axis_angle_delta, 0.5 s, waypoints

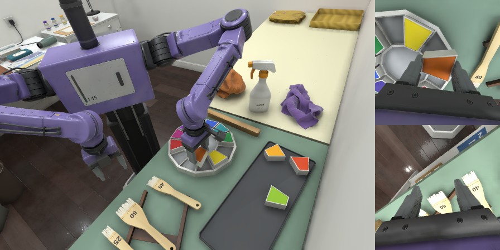R 381 -45 983, 0 0 -100, -22 97 0, 67. L 411 252 954, 0 1 -100, 51 -86 0, 58. Base. Camera 852 141 1534, -71 14 -69, 30 94 -12

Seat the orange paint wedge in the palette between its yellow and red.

right position: 0.0 0.0 0.0; gripper: 6.7
left position: -2.4 -3.1 -1.0; rotation: -0.04 0.02 1.00 14.6; gripper: 5.2
base: 0.0 0.0 0.0
